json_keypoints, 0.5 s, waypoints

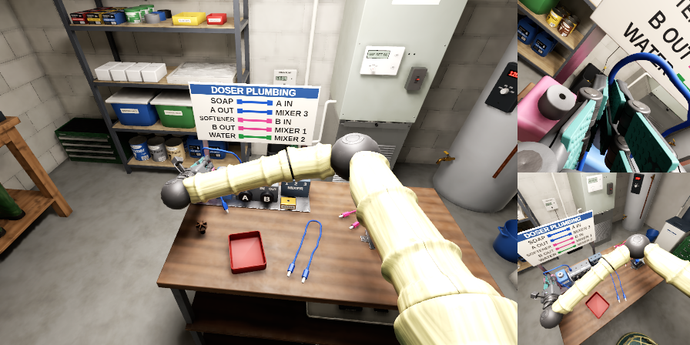R 886 47 181, 91 -33 -25, -20 -88 42, 5. Camera 135 -14 732, 76 -13 -63, -17 -98 0
{"arm": {"points": [777.3, 86.9, 211.4, 888.9, 58.3, 175.7, 883.8, 36.0, 186.3]}}

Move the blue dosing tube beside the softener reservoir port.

{"arm": {"points": [779.2, 89.5, 209.9, 890.5, 58.4, 176.0, 886.3, 40.8, 184.5]}}
